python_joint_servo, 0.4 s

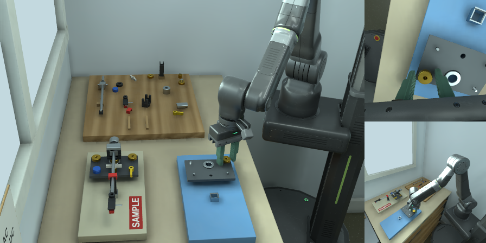R joints -74 40 88 0 52 -59, 258 458 71, 0 0 -100, 73 68 0, 34. Torso joints 462. Base. Camera 162 1512 888, 18 -81 -55, -97 -24 4
arm.servo_j([-1.294, 0.698, 1.529, 0.000, 0.913, -1.028])
arm.gripper.move(0.034)
torso.move(0.462)
base.move(0.000, 0.000, 0.000)

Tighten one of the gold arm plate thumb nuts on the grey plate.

arm.servo_j([-1.293, 0.698, 1.527, -0.001, 0.917, -1.990])
